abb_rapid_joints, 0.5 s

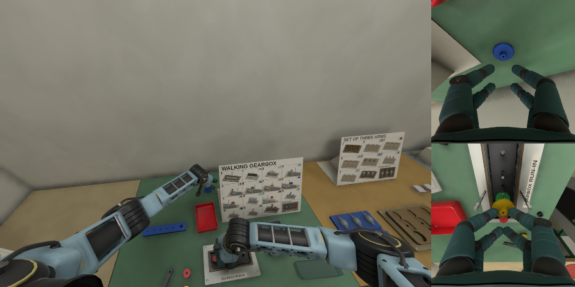R joints 51 23 -101 106 -129 67 72, 277 18 91, -6 18 -98, -95 -32 0, 15, tips 18 -15 131, 19 16 132, -19 7 130, -19 -7 130. L joints 36 16 -49 56 -151 51 110, 602 152 55, 41 -9 -91, 20 98 -1, 27, tips 18 21 131, 19 -21 131, -19 -22 131, -19 22 131. Torso joints 831. Base. Camera 137 17 779, 74 15 -66, 20 -98 0
T_ROB_R: MoveAbsJ [51.4,22.6,-100.6,105.7,-128.9,67.3,71.5], vmax, fine, tool0;
T_ROB_R: g_MoveTo 15.3;
T_ROB_R: Set_thumb [18.4,-15.5,131.4];
T_ROB_R: Set_index [18.6,16.0,131.8];
T_ROB_R: Set_middle [-18.6,6.5,130.2];
T_ROB_R: Set_ring [-18.6,-6.6,130.2];
T_ROB_L: MoveAbsJ [36.3,15.6,-48.8,55.7,-150.8,51.4,110.0], vmax, fine, tool0;
T_ROB_L: g_MoveTo 26.8;
T_ROB_L: Set_thumb [18.4,21.5,131.0];
T_ROB_L: Set_index [18.6,-21.5,131.4];
T_ROB_L: Set_middle [-18.6,-21.6,131.0];
T_ROB_L: Set_ring [-18.6,21.6,130.9];
Set_torso [831.0];
Set_base [0.0,0.0,0.0];

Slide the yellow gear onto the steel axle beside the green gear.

T_ROB_R: MoveAbsJ [51.6,23.6,-100.7,105.7,-128.6,67.1,70.7], vmax, fine, tool0;
T_ROB_R: g_MoveTo 0.6;
T_ROB_R: Set_thumb [18.4,-10.4,129.6];
T_ROB_R: Set_index [18.6,7.2,128.9];
T_ROB_R: Set_middle [-18.6,2.8,128.8];
T_ROB_R: Set_ring [-18.6,-2.9,128.8];
T_ROB_L: Set_index [18.6,-21.5,131.3];
Set_base [0.1,0.1,0.0];
